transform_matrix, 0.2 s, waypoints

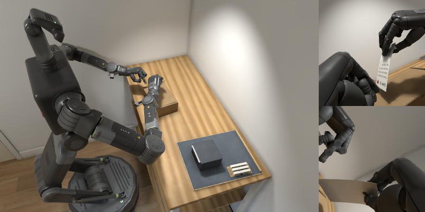R 517 31 182, 76 42 -50, 6 71 70, 0, tips 15 42 124, 24 53 126, 5 52 124, -10 43 56, -22 42 51. L 467 126 132, 44 -60 -67, -66 29 -70, 0, tips 21 -44 80, 17 -46 124, 6 -43 74, -10 -40 66, -23 -39 59. Base. Camera 22 -883 1048, 33 61 -72, 87 -49 -1
right matrix: -0.649 0.063 0.758 0.517 0.564 0.709 0.424 0.031 -0.511 0.702 -0.495 0.182; gripper: 0.000; thumb: 0.015 0.042 0.124; index: 0.024 0.053 0.126; middle: 0.005 0.052 0.124; ring: -0.010 0.043 0.056; little: -0.022 0.042 0.051
left matrix: -0.608 -0.659 0.443 0.467 -0.747 0.287 -0.599 0.126 0.268 -0.696 -0.667 0.132; gripper: 0.000; thumb: 0.021 -0.044 0.080; index: 0.017 -0.046 0.124; middle: 0.006 -0.043 0.074; ring: -0.010 -0.040 0.066; little: -0.023 -0.039 0.059
base: 0.000 0.000 0.000

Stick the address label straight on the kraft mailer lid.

right matrix: -0.657 0.067 0.751 0.517 0.558 0.714 0.424 0.032 -0.508 0.697 -0.506 0.181; thumb: 0.016 0.054 0.120; index: 0.023 0.047 0.124; middle: 0.006 0.046 0.121; ring: -0.010 0.044 0.056; little: -0.021 0.042 0.051
left matrix: -0.609 -0.658 0.444 0.467 -0.747 0.287 -0.599 0.125 0.266 -0.696 -0.666 0.133; index: 0.017 -0.048 0.125; middle: 0.006 -0.043 0.075; ring: -0.010 -0.040 0.067; little: -0.022 -0.039 0.060
